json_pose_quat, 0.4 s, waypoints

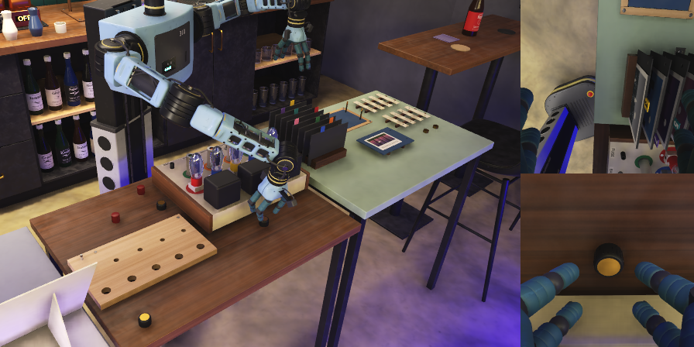R 537 -171 54, -25 12 -96, -42 -91 0, 43, tips 18 -30 131, 19 30 131, -19 30 131, -19 -29 131. L 372 400 305, 0 0 -100, 93 -37 0, 112, tips 19 66 131, 19 -66 131, -19 -66 131, -19 66 131. Base. Camera 971 -1296 952, -32 78 -54, 91 41 7
{"right": {"position": [0.537, -0.171, 0.054], "rotation": [0.030, -0.967, 0.213, 0.137], "gripper": 0.043, "thumb": [0.018, -0.030, 0.131], "index": [0.019, 0.030, 0.131], "middle": [-0.019, 0.030, 0.131], "ring": [-0.019, -0.029, 0.131]}, "left": {"position": [0.372, 0.400, 0.305], "rotation": [0.000, 0.829, 0.559, -0.001], "gripper": 0.112, "thumb": [0.019, 0.066, 0.131], "index": [0.019, -0.066, 0.131], "middle": [-0.019, -0.066, 0.131], "ring": [-0.019, 0.066, 0.131]}, "base": [0.000, 0.000, 0.000]}

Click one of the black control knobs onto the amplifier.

{"right": {"position": [0.526, -0.166, 0.038], "rotation": [0.030, -0.967, 0.212, 0.136], "ring": [-0.019, -0.030, 0.131]}}
